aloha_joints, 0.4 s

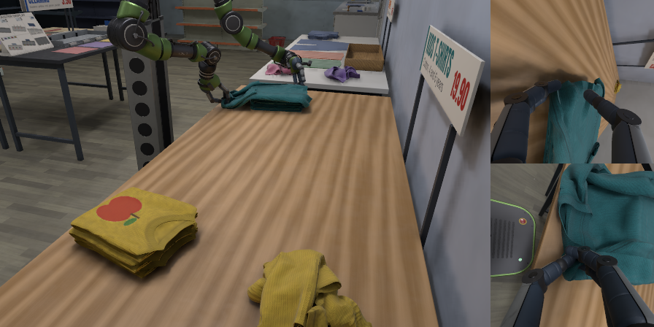R joints -46 -36 116 16 -78 23, 220 -43 30, 46 39 -80, 83 14 55, 0, tips 0 -2 143, 12 -2 144, -12 8 147. L joints 16 18 47 93 -94 56, 574 128 74, 28 -77 -57, 2 -59 81, 44, tips 0 26 146, 12 -25 147, -12 -47 146. Torso joints 727. Base. Camera 412 -1583 504, -5 89 -45, 100 6 0
[0.276, 0.314, 0.816, 1.630, -1.643, 0.983, 0.35, 0.000, 0.026, 0.146, 0.012, -0.025, 0.147, -0.012, -0.047, 0.146, -0.809, -0.635, 2.026, 0.285, -1.368, 0.396, 0.00, 0.000, -0.002, 0.143, 0.012, -0.002, 0.144, -0.012, 0.008, 0.147, 0.727, 0.000, 0.000, 0.000]

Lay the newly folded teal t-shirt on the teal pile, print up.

[0.296, 0.318, 0.814, 1.622, -1.661, 0.986, 0.25, 0.000, 0.016, 0.146, 0.012, -0.017, 0.147, -0.012, -0.047, 0.146, -0.809, -0.635, 2.025, 0.285, -1.368, 0.395, 0.00, 0.000, 0.027, 0.123, 0.012, -0.021, 0.132, -0.012, -0.020, 0.131, 0.727, 0.000, 0.000, 0.000]
